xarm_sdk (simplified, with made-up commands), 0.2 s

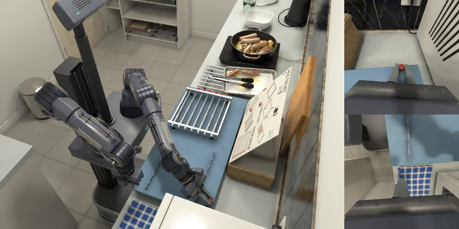R 333 -365 147, 0 0 -100, 100 1 0, 0. L 635 -280 85, 74 -13 -66, -17 -98 0, 15. Base. Camera 744 -814 1164, -29 62 -73, 92 38 -5
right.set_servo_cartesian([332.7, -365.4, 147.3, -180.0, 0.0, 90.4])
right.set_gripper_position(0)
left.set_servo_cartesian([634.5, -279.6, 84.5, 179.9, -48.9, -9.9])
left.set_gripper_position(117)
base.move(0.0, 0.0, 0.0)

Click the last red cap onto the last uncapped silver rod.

right.set_servo_cartesian([332.4, -365.1, 147.4, -180.0, 0.1, 90.4])
left.set_servo_cartesian([626.9, -261.8, 116.7, 176.9, -47.3, -5.7])
left.set_gripper_position(2)
base.move(0.0, 0.1, 0.0)
